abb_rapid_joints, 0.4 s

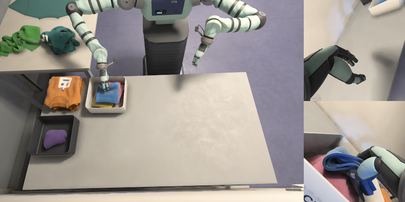R joints 28 91 -41 117 14 -36 98, 537 -380 831, 41 2 -91, 91 5 41, 6, tips 13 30 104, 18 48 105, 3 48 104. L joints 66 69 -40 135 92 -92 75, 449 143 942, 0 0 -100, -86 50 0, 36, tips 13 -15 105, 18 -64 105, 3 -63 105. Torso joints 175. Base. Camera 1086 -105 1797, -42 -1 -91, 4 100 -3
T_ROB_R: MoveAbsJ [28.0,90.6,-40.8,116.7,14.0,-35.6,97.5], vmax, fine, tool0;
T_ROB_R: g_MoveTo 5.8;
T_ROB_R: Set_thumb [13.1,29.7,104.3];
T_ROB_R: Set_index [18.3,48.2,104.7];
T_ROB_R: Set_middle [3.4,48.0,104.4];
T_ROB_L: MoveAbsJ [66.0,68.9,-40.1,134.7,92.4,-92.3,75.5], vmax, fine, tool0;
T_ROB_L: g_MoveTo 36.1;
T_ROB_L: Set_thumb [12.9,-14.7,104.8];
T_ROB_L: Set_index [17.7,-63.7,105.5];
T_ROB_L: Set_middle [3.2,-63.2,105.5];
Set_torso [175.1];
Set_base [0.0,0.0,0.0];

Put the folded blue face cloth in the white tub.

T_ROB_R: MoveAbsJ [29.1,89.8,-40.9,115.9,14.5,-35.8,96.6], vmax, fine, tool0;
T_ROB_R: g_MoveTo 14.1;
T_ROB_R: Set_thumb [13.0,23.2,104.4];
T_ROB_R: Set_index [18.1,55.3,105.0];
T_ROB_R: Set_middle [3.4,55.6,105.5];
T_ROB_L: g_MoveTo 36.4;
T_ROB_L: Set_thumb [12.7,-14.2,104.8];
T_ROB_L: Set_index [17.7,-64.4,105.5];
T_ROB_L: Set_middle [3.2,-63.1,105.5];
Set_base [0.1,0.0,0.0];
